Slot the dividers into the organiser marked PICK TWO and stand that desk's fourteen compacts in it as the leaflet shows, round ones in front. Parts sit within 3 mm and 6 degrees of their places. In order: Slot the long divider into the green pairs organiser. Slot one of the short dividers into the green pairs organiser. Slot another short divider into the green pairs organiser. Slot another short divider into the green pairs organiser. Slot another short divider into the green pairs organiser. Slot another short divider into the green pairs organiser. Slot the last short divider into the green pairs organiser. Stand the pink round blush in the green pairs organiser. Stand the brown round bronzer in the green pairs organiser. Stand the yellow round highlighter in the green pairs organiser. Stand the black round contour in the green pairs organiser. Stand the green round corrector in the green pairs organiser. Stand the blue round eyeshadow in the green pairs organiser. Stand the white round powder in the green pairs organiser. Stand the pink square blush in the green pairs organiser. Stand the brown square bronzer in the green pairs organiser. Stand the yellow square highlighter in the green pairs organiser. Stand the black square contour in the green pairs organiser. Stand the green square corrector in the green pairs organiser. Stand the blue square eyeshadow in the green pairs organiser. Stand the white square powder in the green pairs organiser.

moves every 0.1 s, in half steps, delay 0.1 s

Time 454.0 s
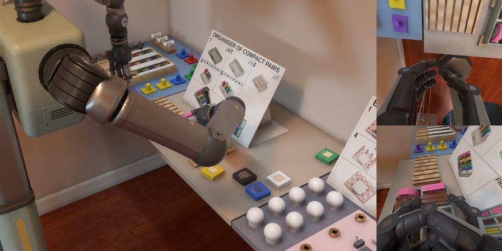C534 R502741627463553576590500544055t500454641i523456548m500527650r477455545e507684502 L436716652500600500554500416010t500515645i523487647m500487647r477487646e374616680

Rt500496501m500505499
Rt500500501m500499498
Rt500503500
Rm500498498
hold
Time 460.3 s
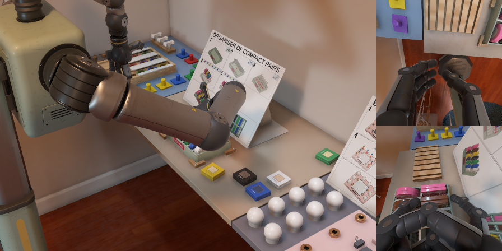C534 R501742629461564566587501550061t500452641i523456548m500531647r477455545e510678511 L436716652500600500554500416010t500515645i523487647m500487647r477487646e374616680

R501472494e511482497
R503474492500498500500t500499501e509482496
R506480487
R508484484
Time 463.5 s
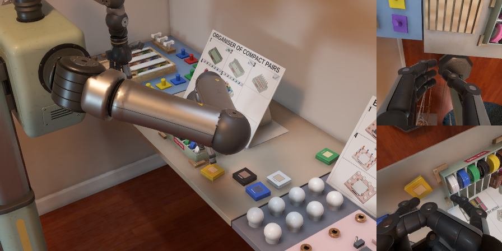C534 R509736573511592536468469589062t500451642i523456548m500531647r477455545e518656476 L436716651500600500554500416010t500515645i523487647m500487647r477487646e374616680

R501502475496462457500
R501502475496462457500
R500502481498470466500
R500502486499480476500
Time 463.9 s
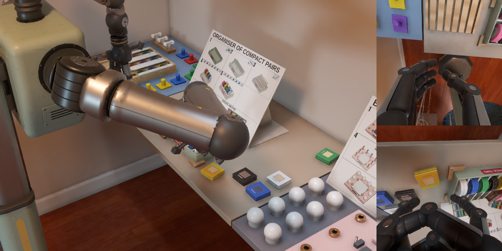C534 R510737568529587539437486576062t500451642i523456548m500531647r477455545e517656472 L436716651500600500554500416010t500515645i523487647m500487647r477487646e374616680

R500500493500488486500
R499498494500494493500
R499498497499498497500
hold
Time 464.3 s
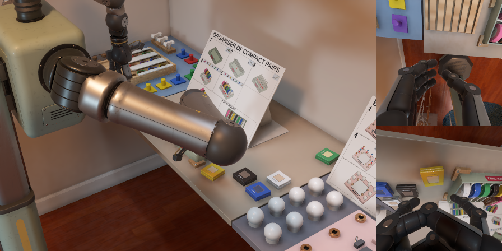C534 R510737567533585542430493571062t500451642i523456548m500531647r477455545e515657468 L436716651500600500554500416010t500515645i523487647m500487647r477487646e374616680

hold
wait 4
R495506497
R493516493
R487530487
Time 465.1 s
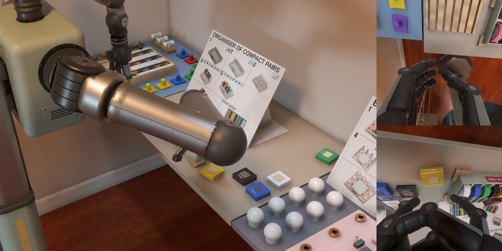C534 R509738567533585541430493571062t500451642i523456548m500531647r477455545e515657468 L436716651500600500554500416010t500515645i523487647m500487647r477487646e374616680

R485538483
R486542484501498498500
R490544486
R494538491
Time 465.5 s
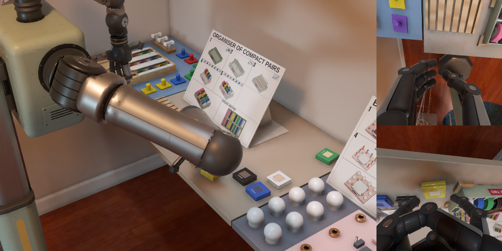C534 R507747564534585542429493570062t500451642i523456548m500531647r477455545e513661465 L436716651500600500554500416010t500515645i523487647m500487647r477487646e374616680

R495528497e499506502
R497518501e501504506
R500512500
hold
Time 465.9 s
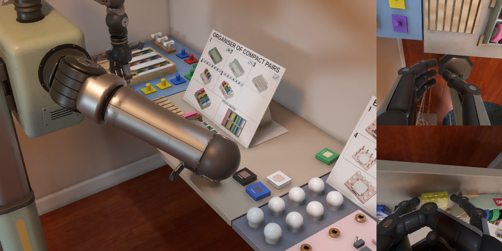C534 R506752563534584542429494570062t500451642i523456548m500531647r477455545e512663464 L436716652500600500554500416010t500515645i523487647m500487647r477487646e374616680

R497502498
Rt500502499
Rt500501498
Rt500499498
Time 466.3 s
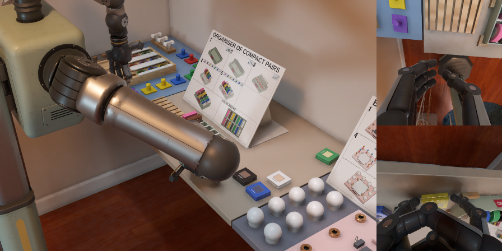C534 R506753563534584542429494570061t500451642i523456548m500531647r477455545e511664464 L436716651500600500554500416010t500515645i523487647m500487647r477487646e374616680

Rt500499498
Rt500500498
Rt500502498
Rt500507500m500490500
Rt500506502
Rt500504502m500490500
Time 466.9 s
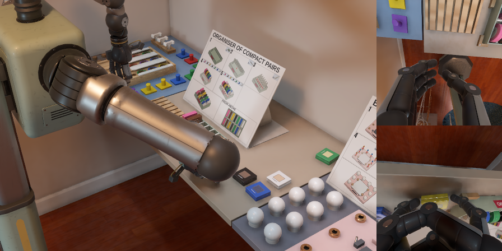C534 R506753563534584542429493570058t500453639i523456548m500529647r477455545e511664464 L436716651500600500554500416010t500515645i523487647m500487647r477487646e374616680

Rt500504502m500490499
Rt500508500m500489499
Rt500511499
Rm500489498
Rt500509499
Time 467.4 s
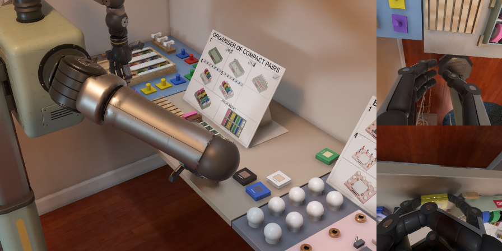C534 R506753563534584542429493570051t500456641i523456548m500524649r477455545e511664464 L436716651500600500554500416010t500515645i523487647m500487647r477487646e374616680

hold
hold
R500480500500504507500
R502458501502510515500
R512446507505522526500
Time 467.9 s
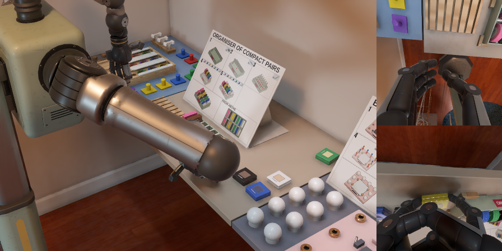C534 R506752563532585542430492571051t500457641i523456548m500525649r477455545e512663464 L436716651500600500554500416010t500515645i523487647m500487647r477487646e374616680

R521446511505534541500
R528456512505538548500
R531466515504538550500
R532476517506538551500
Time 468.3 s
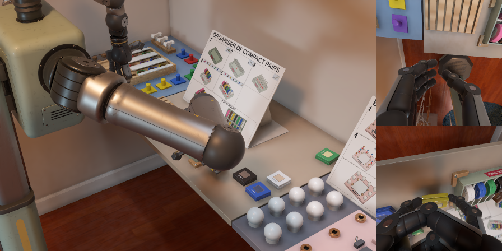C534 R510741565517590540452472583051t500457641i523456548m500525649r477455545e514657465 L436716652500600500554500416010t500515645i523487647m500487647r477487646e374616680

R532478517507538549500
R531480515507538549500e505490508
R530482516507538549500
R532482517507538549500
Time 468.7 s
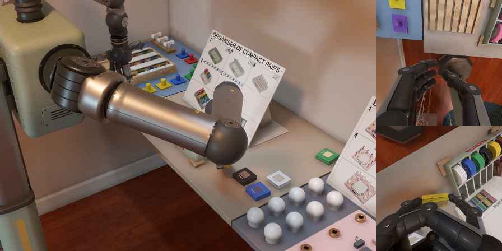C534 R516737569495591542490458590051t500457641i523456548m500525649r477455545e516655467 L436716651500600500554500416010t500515645i523487647m500487647r477487646e374616680

R528484515507536549500
R529484514507538549500
R528486512508538547500
R528486515508538547500
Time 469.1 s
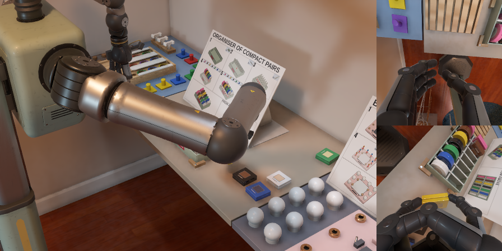C534 R523734573475583550532458585051t500457641i523456548m500525649r477455545e516656468 L436716651500600500554500416010t500515645i523487647m500487647r477487646e374616680

R527488514507538549500
R525490513508536547500
R524492510508536547500
R520496510507534542500
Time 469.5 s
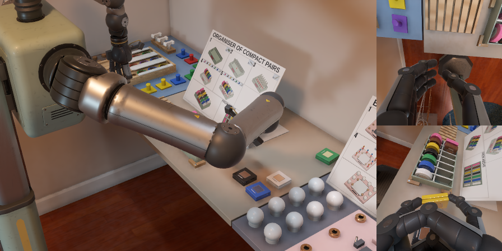C534 R529731577463568563567473569051t500457641i523456548m500525649r477455545e515661470 L436716651500600500554500416010t500515645i523487647m500487647r477487646e374616680

R514500508506528536500
R508502505503520525500
R503502502503512514500
R500502500503506507500
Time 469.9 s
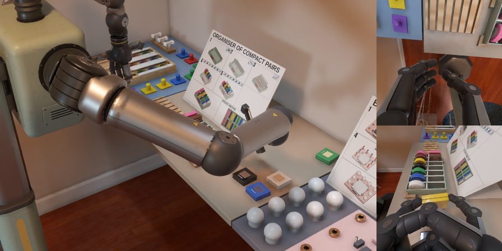C534 R532731579461556573585492552051t500457641i523456548m500525649r477455545e513666470 L436716651500600500554500416010t500515645i523487647m500487647r477487646e374616680

R498500499501504503500
R498500499501502503500
R498502499501502503500
hold
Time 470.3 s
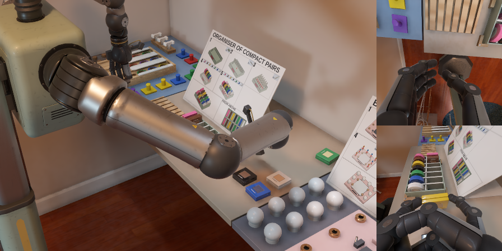C534 R533731579461553575587495549051t500457641i523456548m500525649r477455545e512667470 L436716651500600500554500416010t500515645i523487647m500487647r477487646e374616680

R498498499
hold
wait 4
R489498514
R474498534500502500500
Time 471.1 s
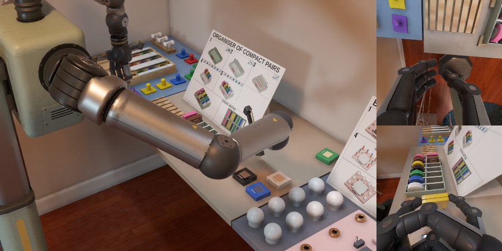C534 R533732579461553575588496548051t500457641i523456548m500525649r477455545e512667470 L436716651500600500554500416010t500515645i523487647m500487647r477487646e374616680

R462498554e501514522
R454498566e502516532
R449498574503502499500e500522538
R451498575
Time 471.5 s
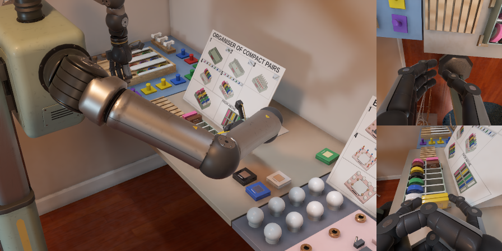C534 R525732590462553576588496548051t500457641i523456548m500525649r477455545e512670474 L436716651500600500554500416010t500515645i523487647m500487647r477487646e374616680

R449500574
R450498573501502498500
R450498573
R451498571501502498500
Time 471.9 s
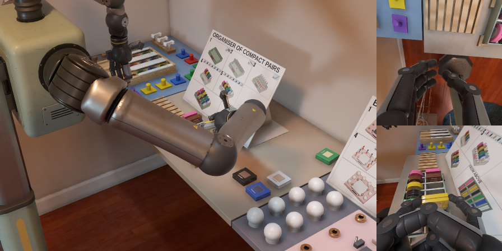C534 R515732606463552577588495546051t500457641i523456548m500525649r477455545e511676483 L436716652500600500554500416010t500515645i523487647m500487647r477487646e374616680

R461498556
R472498537502502501500e498506529
R485498521
R493498507
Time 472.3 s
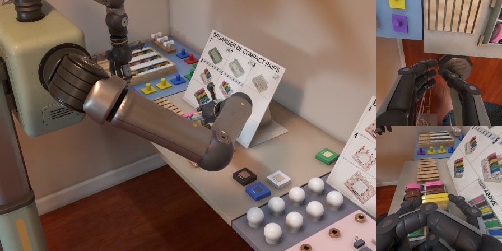C534 R506732619464552577589495545051t500457641i523456548m500525649r477455545e510679492 L436716652500600500554500416010t500515645i523487647m500487647r477487646e374616680

R496498502
hold
hold
hold
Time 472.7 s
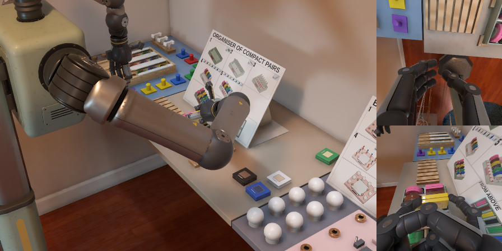C534 R505732621464551578589495545051t500457641i523456548m500525649r477455545e510679493 L436716652500600500554500416010t500515645i523487647m500487647r477487646e374616680

hold
R498500499498500499500
R497502501
R496504502
R497510501498500499500
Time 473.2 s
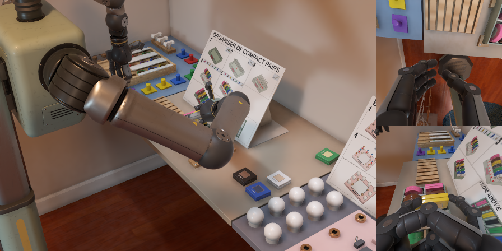C534 R505732621464552577589495545051t500457641i523456548m500525649r477455545e510679494 L436716652500600500554500416010t500515645i523487647m500487647r477487646e374616680

R498516499
R498520499
R498522499499500502500
R500520500498500503500
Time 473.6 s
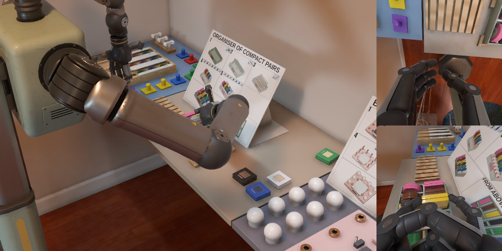C534 R505737621464553577589495545051t500457641i523456548m500525649r477455545e510680495 L436716652500600500554500416010t500515645i523487647m500487647r477487646e374616680

R502518501497500505500
R502514501497500505500
R500508500498500503500
R501504498498500503500
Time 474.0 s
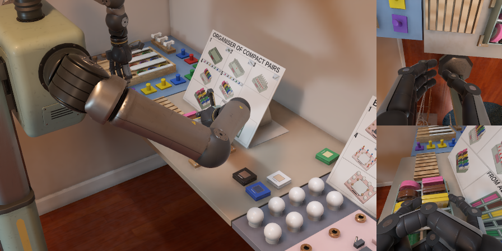C534 R505740622462553576589499545051t500457641i523456548m500525649r477455545e509681498 L436716652500600500554500416010t500515645i523487647m500487647r477487646e374616680

R501502498
hold
hold
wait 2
Rt500494502m500504500
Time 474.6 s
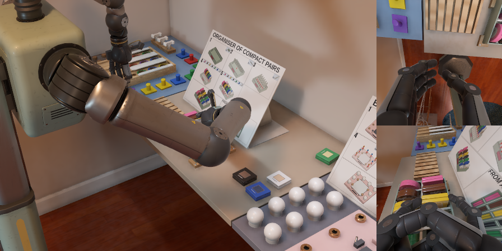C534 R506741622461554575589501546051t500457641i523456548m500525649r477455545e509681499 L436716652500600500554500416010t500515645i523487647m500487647r477487646e374616680

Rt500492501m500507500
Rt500491500m500510500
Rt500495500m500506500
Rt500500501m500500499
